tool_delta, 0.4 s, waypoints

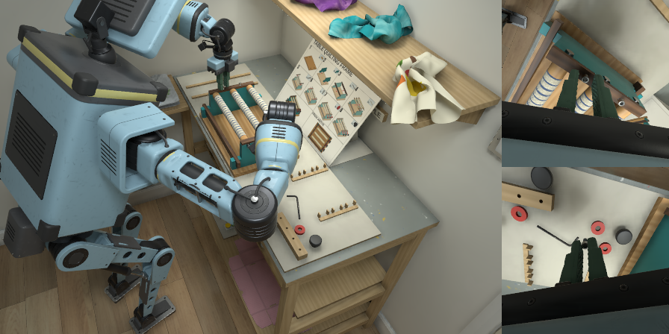R 99 849 824, 0 100 0, -77 0 64, 9. L -77 840 1252, 0 100 0, 67 0 74, 20. Base. Camera 992, 2 71 70, 100 -3 0

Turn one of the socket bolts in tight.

R442597468499500460491 L500500500 B500500500
